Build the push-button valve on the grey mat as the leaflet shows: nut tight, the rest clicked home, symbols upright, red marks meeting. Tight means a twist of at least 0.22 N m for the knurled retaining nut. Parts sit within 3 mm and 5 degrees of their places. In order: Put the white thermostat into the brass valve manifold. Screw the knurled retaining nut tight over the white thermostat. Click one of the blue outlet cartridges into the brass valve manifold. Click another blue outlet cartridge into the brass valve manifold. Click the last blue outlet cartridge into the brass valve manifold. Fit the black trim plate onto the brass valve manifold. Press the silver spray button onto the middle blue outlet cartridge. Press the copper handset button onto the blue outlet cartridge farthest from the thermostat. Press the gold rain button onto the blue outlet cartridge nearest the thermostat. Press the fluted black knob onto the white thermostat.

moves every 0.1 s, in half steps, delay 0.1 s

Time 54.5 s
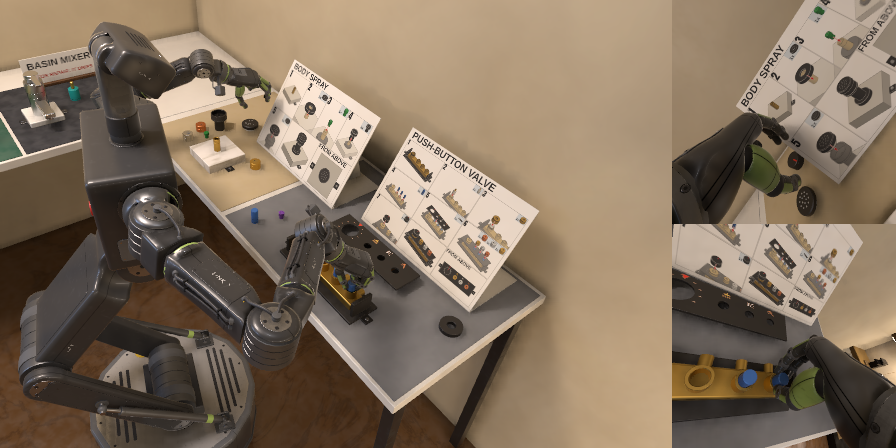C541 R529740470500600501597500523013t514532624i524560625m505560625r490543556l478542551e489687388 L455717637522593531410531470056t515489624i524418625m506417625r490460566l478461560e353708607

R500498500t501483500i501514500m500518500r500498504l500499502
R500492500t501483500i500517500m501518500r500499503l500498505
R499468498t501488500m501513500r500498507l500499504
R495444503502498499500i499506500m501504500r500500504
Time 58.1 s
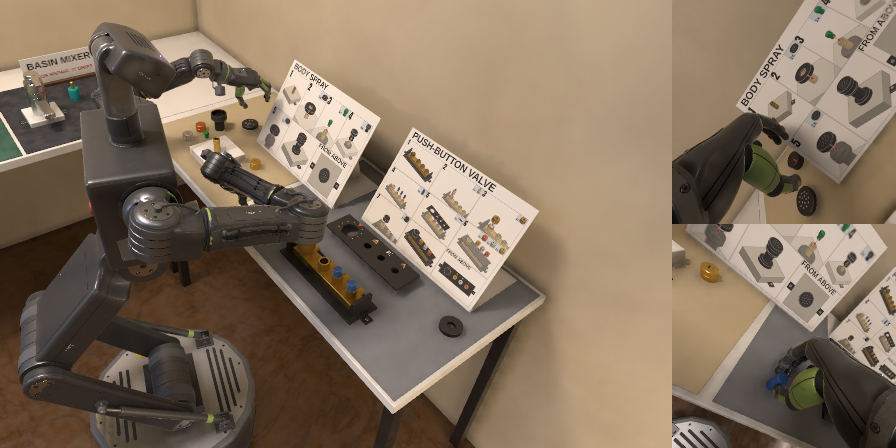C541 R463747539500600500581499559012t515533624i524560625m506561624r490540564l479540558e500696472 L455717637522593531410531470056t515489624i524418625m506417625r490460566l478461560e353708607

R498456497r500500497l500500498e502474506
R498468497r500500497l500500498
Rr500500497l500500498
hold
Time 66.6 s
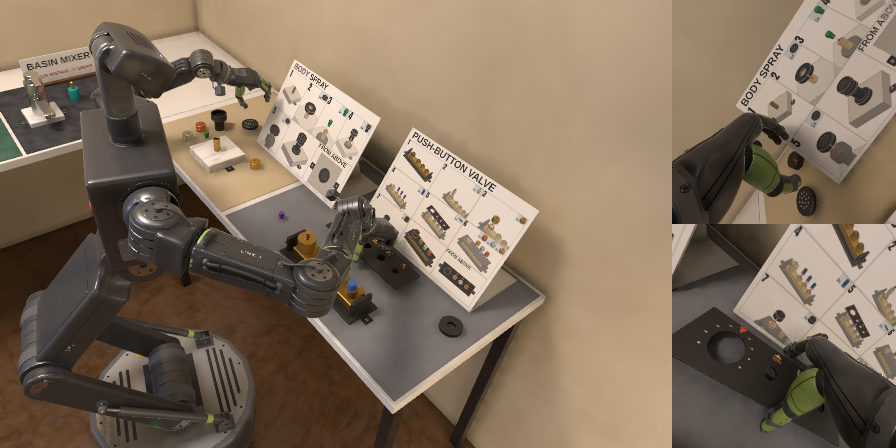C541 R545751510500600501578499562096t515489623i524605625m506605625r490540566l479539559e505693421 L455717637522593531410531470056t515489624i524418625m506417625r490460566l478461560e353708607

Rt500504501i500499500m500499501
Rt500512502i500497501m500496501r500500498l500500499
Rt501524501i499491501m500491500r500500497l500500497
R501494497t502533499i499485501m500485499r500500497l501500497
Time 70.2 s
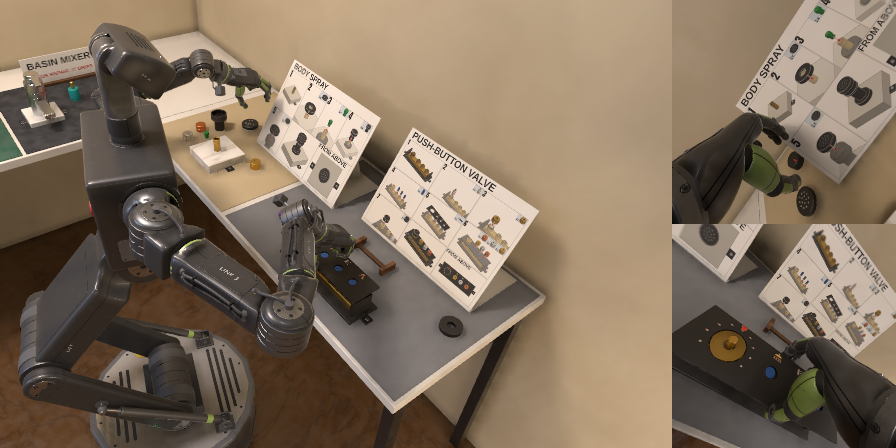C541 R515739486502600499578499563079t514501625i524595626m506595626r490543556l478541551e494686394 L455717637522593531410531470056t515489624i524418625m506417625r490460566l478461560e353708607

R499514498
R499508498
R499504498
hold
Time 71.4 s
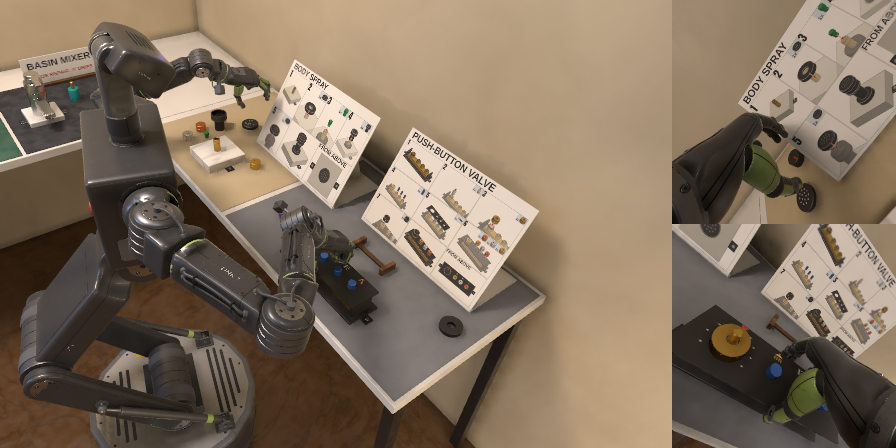C541 R515742487502600499578499563091t514495625i524601626m506601626r490543557l478541551e494688395 L452716637520593529412531464064t515493624i524413625m506414625r490460566l478461560e352709606

R504448485499508496500r500499504l500499504 L444500510485466496500
R519444453502520492500r500499503l500499503 L434506509483460497500
R533452421505532487500t500499500r500498504l500500502 L432508508483458500500
R542464403507538485500 L431512506484456501500
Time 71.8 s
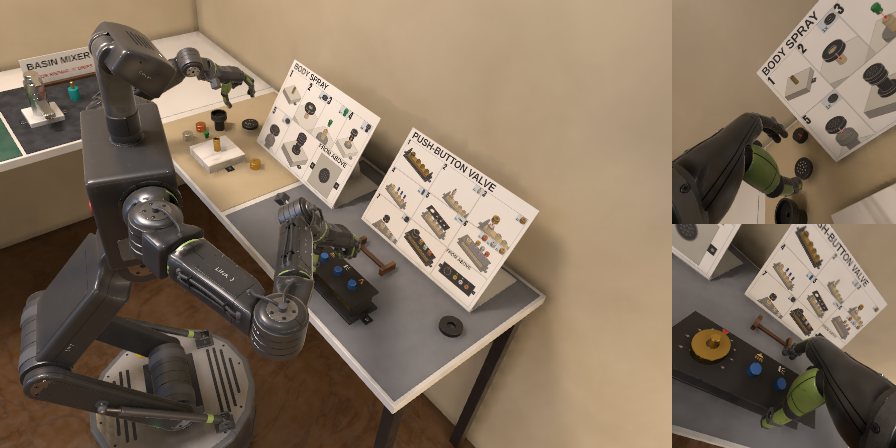C541 R519733480507600499584495554096t515491624i524601626m506603626r490541561l478540555e492685391 L441717639517596523425528440064t515493624i524413625m506414625r490460566l478461560e350715601

R547474395508538487500i500502499 L431516506484456501500
R547480395510538486500r500500502l500500502 L431518506484456501500
R547482395509538484500r500501501 L431522506485454503500e484512480
R546486398506538481500r500501501 L432526503487454502500e481512476
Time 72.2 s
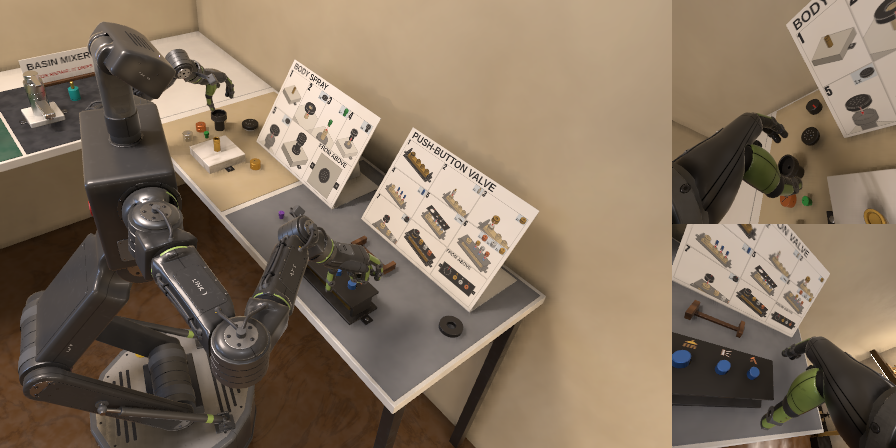C541 R529727458518598502595482526095t515491624i524599626m506603626r490539565l478540558e478683377 L425721640510598516449519416064t515493624i524413625m506414625r490460566l478461560e347720595

R546488398507538478500l501500501 L432528503488454501500
R546492398503538476500 L432532500488454501500
R546494398499538477500 L436536498489454502500
R547496399499538481500 L440542498489454502500
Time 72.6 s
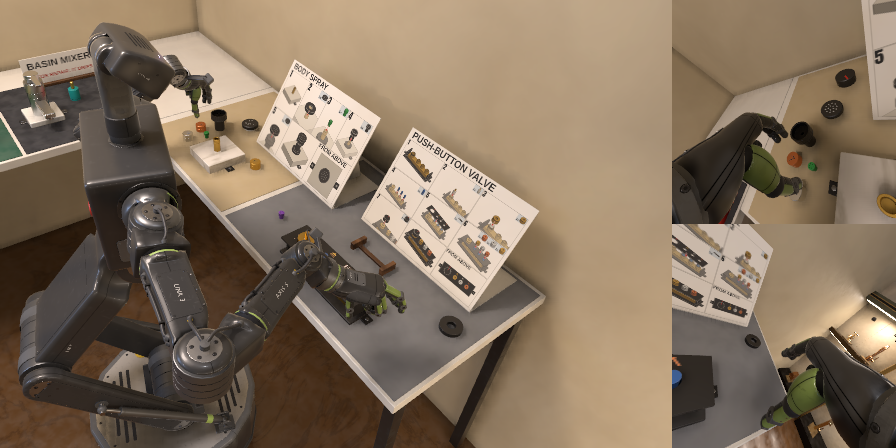C541 R541725435534594499594466497095t515491624i524599626m506603626r490540566l479540559e465681369 L410728640506599509482510402064t515493624i524413625m506414625r490460566l478461560e343724589

R550496400500538486500 L444548497489456502500
R548500401504536488500 L455552495491458504500
R546502405506534488500 L468552496492462506500e494508485
R537508423508528490500 L482542495493472505500
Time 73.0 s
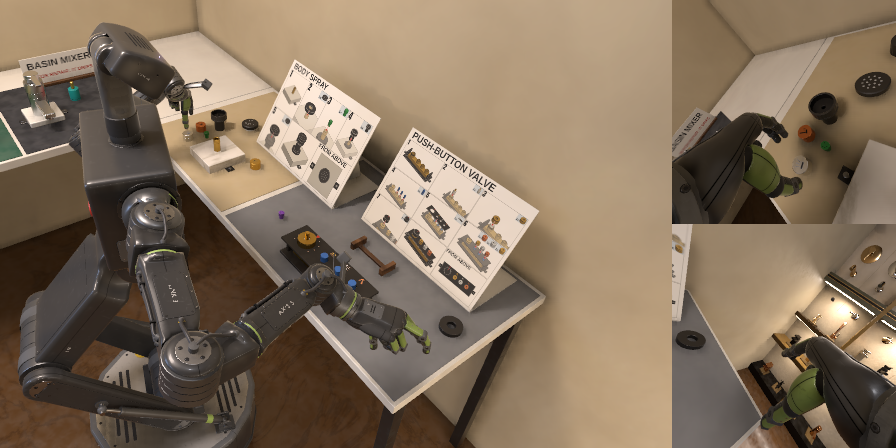C541 R553724410543590490584456468095t515491624i524599626m506603626r490540566l479540559e460680367 L397741639502600502518502402064t515493624i524413625m506414625r490460566l478461560e341729581

R525512449506520491500 L493532497495480503500
R512508475501510494500 L498516501497488502500
R504502495
R501500502
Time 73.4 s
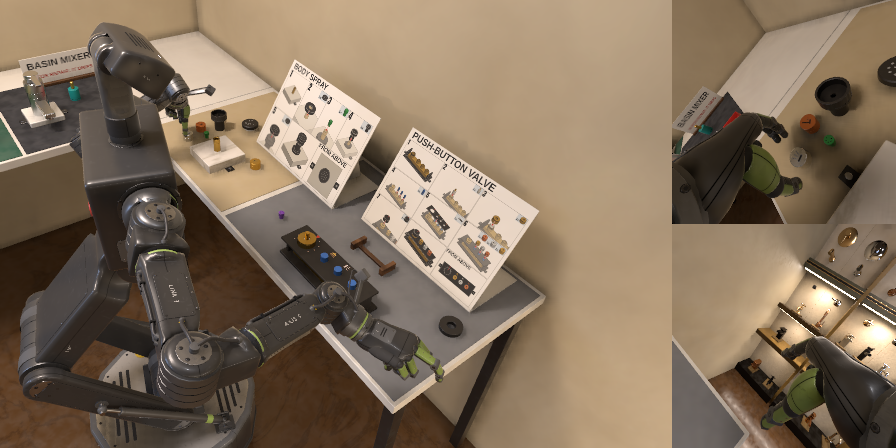C541 R557726403545588488579454459095t515491624i524599626m506603626r490540566l479540559e460680367 L396745638500600500528500404064t515493624i524413625m506414625r490460566l478461560e342730581

hold
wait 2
R502500503 L503500501
R503500505 L504502502
hold
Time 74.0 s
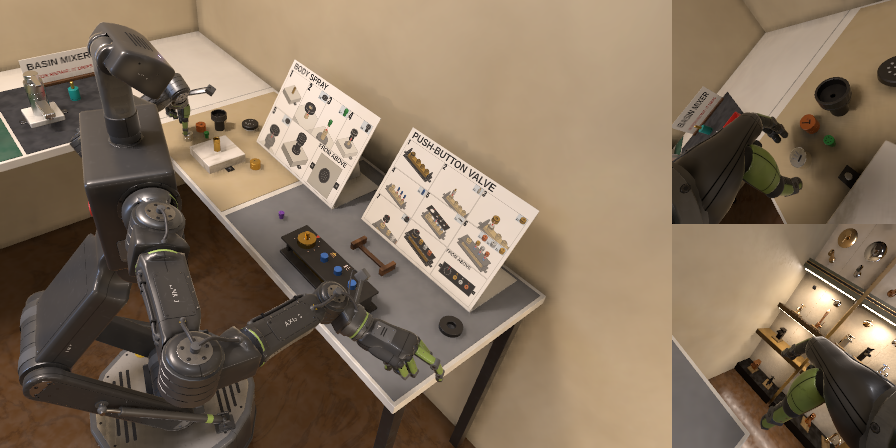C541 R557726403545588488579454459095t515491624i524599626m506603626r490540566l479540559e461680367 L396745638500600500528500404064t515493624i524413625m506414625r490460566l478461560e342730581

R501498502
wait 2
L506520501t500489500i500510500m500511500
L509538503t500488500i500512500m500512500
L507534503t500489500i500512500m500512500
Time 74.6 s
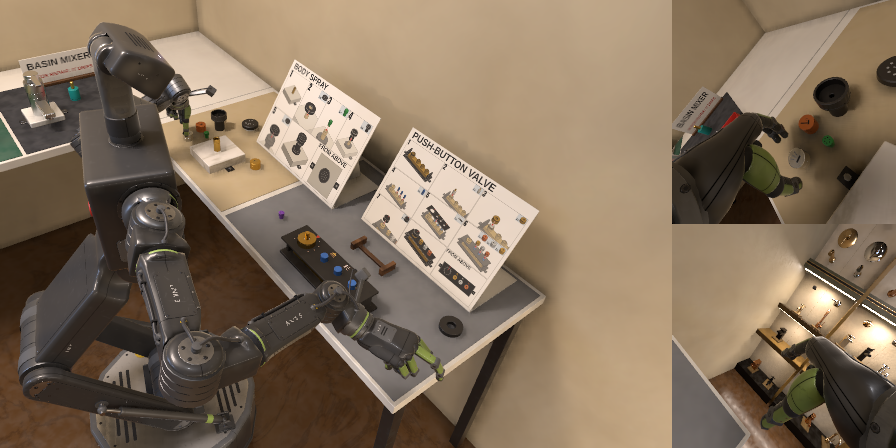C541 R557726403545588488579454459095t515491624i524599626m506603626r490540566l479540559e461680367 L397747639500600500528500404060t515491625i524415626m506416626r490460566l478461560e342730581

L503520501t500490500i500512500m500512500
L502510499t500490500i500511500m500507500
Lt500491500i500506500m500506500
Lt500501500i500501500m500501500
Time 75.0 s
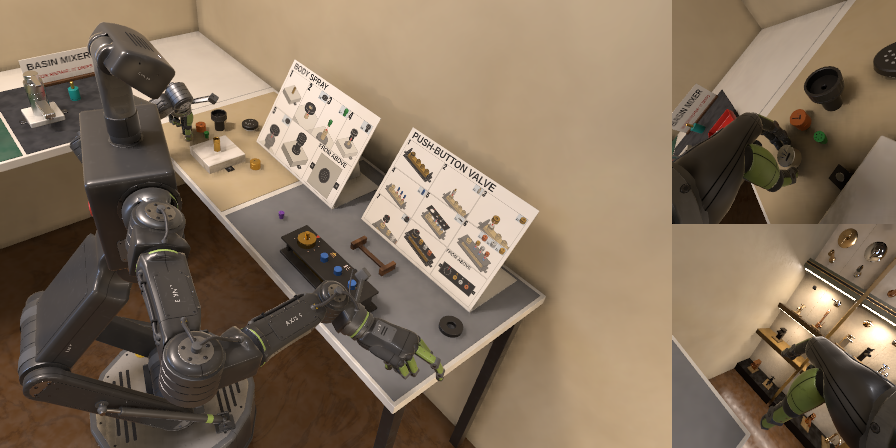C541 R557726403545588488579454459095t515491624i524599626m506603626r490540566l479540559e461680367 L398753639500600500528500404029t515476625i524432626m506432626r490460566l478461560e343732579

Lt501491497i499506498m500506498r500500498l500500499
L501500502t502480494i498511497m500511496r500500497l501500497
L501498502t502475492i498513496m500512495
L501490502t502475492i498513496m500512495r500500497l501499497
L500480500r500500497l501499497
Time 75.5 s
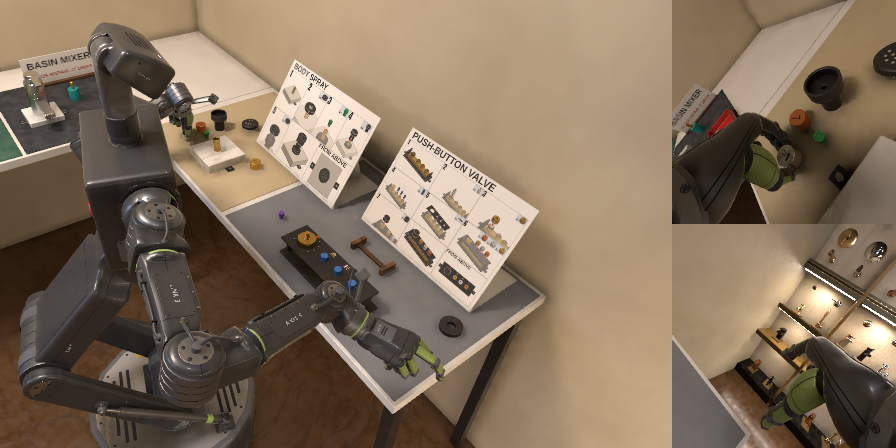C541 R557726403545588487579454459095t515491624i524599626m506603626r490540566l479540559e461680367 L398752639500600499528499404026t515475624i523433625m506434625r490460564l479461557e343732579

L500466500e499488516
L501456502t502477492r500500497l500500498
L501468502
Lt502479494i499511497m499510496r500499497l500500498
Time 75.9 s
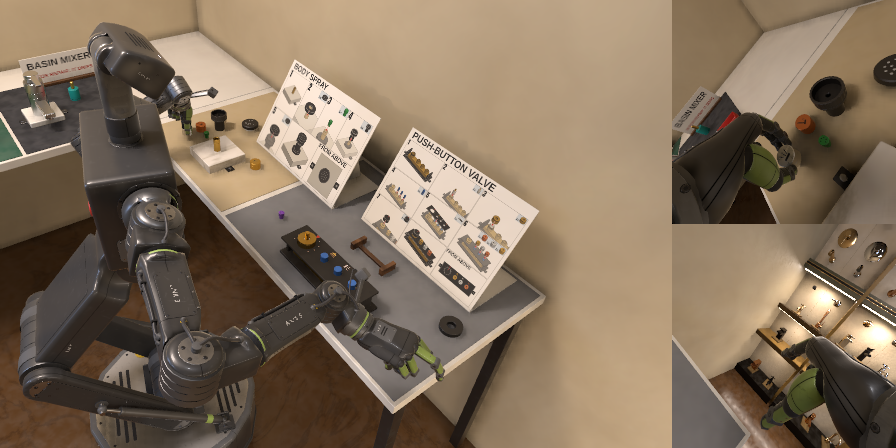C541 R557726403545588487579454459095t515491624i524599626m506603626r490540566l479540559e461680367 L398746639500600500528500404026t515474624i523433625m506434625r490460561l479460554e343730582

hold
hold
L525486495500512500500t502479494r500499498l500499499
L556472486500526500500t502480494l500499499
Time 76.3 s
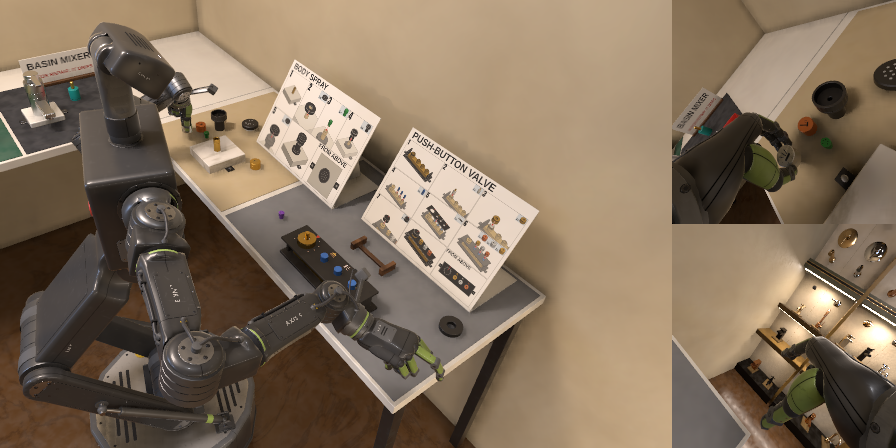C541 R557726403545588487579454459095t515491624i524599626m506603626r490540566l479540559e461680367 L398745639500600500528499404026t515475624i524434625m506434625r490459558l479460552e343729583

L587468474500538500500m500509496e521470551
L609472464500546500500r499499499l500499499e522448567
L617476458500550500500e534448571
L617480455499550498500e547452568
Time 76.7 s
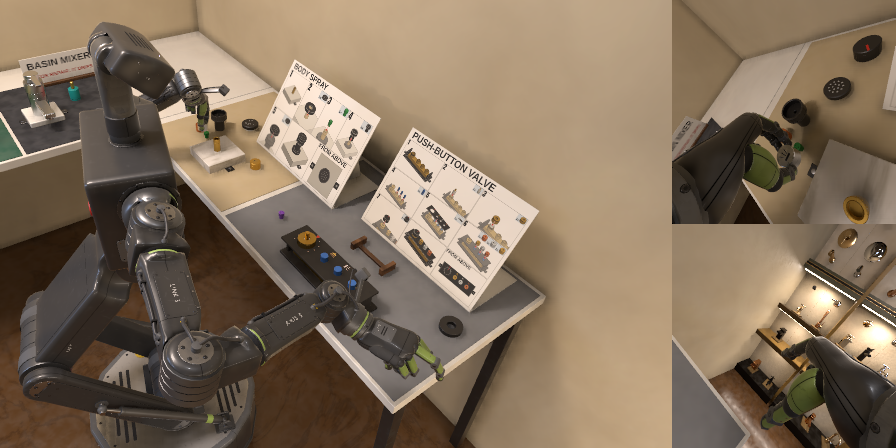C541 R557726403545588487579454459095t515491624i524599626m506603626r490540566l479540559e461680367 L415739634500600500501500400026t515475624i524434625m506434625r490458556l478459551e348723594

L617482451499552498500t502479494m500510497r500499499
L616484449499552498500e561452557
L602486454499546498500e556454549
L587488457498540497500e550446541
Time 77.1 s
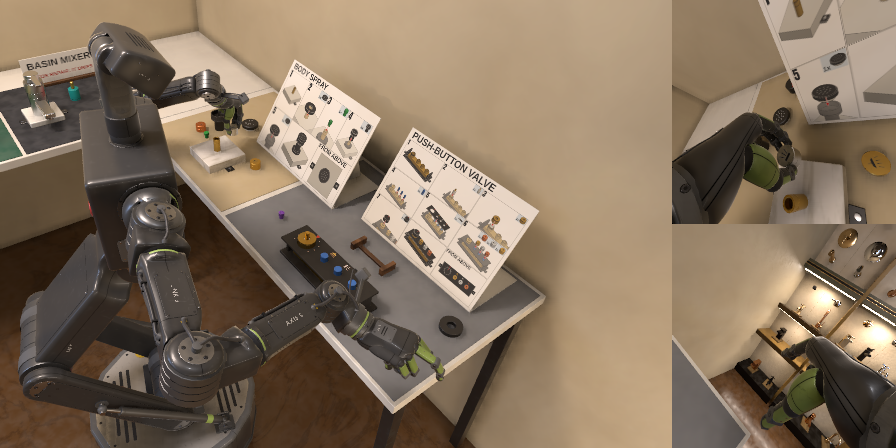C541 R557726403545588487579454459095t515491624i524599626m506603626r490540566l479540559e461680367 L444735622499600500459500409026t515475624i524433625m506434625r490457556l478458551e363708611

L578488458498538497500e550448534
L570490461499536498500e550474524
L568492461499534498500t502480494m500509496e557518509
L568492458498534497500
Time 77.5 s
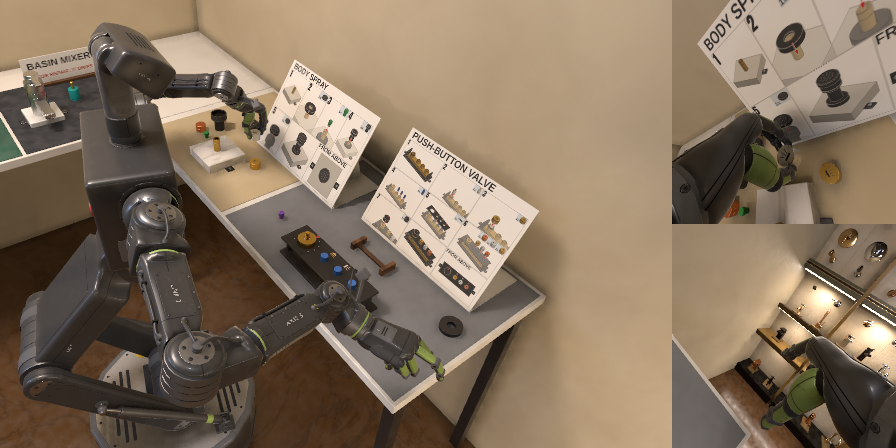C541 R557726403545588487579454459095t515491624i524599626m506603626r490540566l479540559e461681367 L458733615499600500438499421026t515475624i524433625m506434625r490457556l478458551e371701617

L579490446499542496500
L590488430499552498500
L597488419500558500500
L592488412501558497500
